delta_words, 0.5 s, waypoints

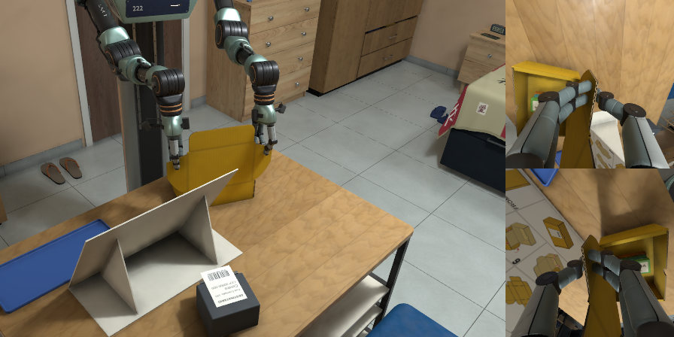R -164 775 1162, 10 98 -19, -12 20 97, 0, tips 0 -8 145, 12 5 145, -12 9 147. L 89 775 1267, 8 98 -19, 58 -20 -79, 0, tips 0 9 145, 12 -5 145, -12 -10 146. Base. Camera 955, 4 56 83, 100 -7 0

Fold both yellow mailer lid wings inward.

R left 4 down 1 away 14 tipaway 1 cw 12 tipright 7t500531479i500478487m500473485 L left 8 down 1 away 13 tipnear 5 ccw 12 tipleft 6t500471481i500522487m500526486
